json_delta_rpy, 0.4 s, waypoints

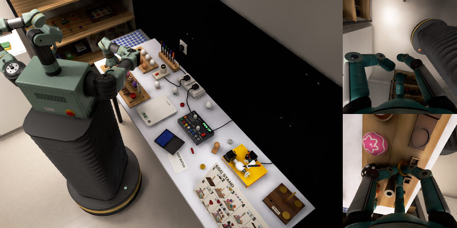R 523 -38 32, -8 -16 -98, -51 86 -10, 9, tips 0 -13 145, 12 7 147, -10 5 146. L 419 301 267, 0 0 -100, -1 -100 0, 10, tips 0 0 147, 16 -10 109, -16 -10 108. Base. Camera -688 -659 1362, 57 11 -81, 19 -98 0

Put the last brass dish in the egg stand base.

{"right": {"position": {"x": 0.1, "y": 0.8, "z": 12.0}, "rotation": {"roll": 0.0, "pitch": -0.1, "yaw": 0.0}, "grip": 0.00, "thumb": {"thumb_x": 0.0, "thumb_y": 6.4, "thumb_z": -2.3}, "index": {"index_x": -12.2, "index_y": -7.0, "index_z": -7.0}, "middle": {"middle_x": 9.3, "middle_y": -2.9, "middle_z": -4.2}}, "left": {"position": {"x": 0.0, "y": -0.2, "z": 0.0}, "thumb": {"thumb_x": 0.0, "thumb_y": -0.2, "thumb_z": -0.4}, "index": {"index_x": 0.1, "index_y": -0.1, "index_z": -0.1}, "middle": {"middle_x": -0.1, "middle_y": -0.1, "middle_z": -0.1}}}
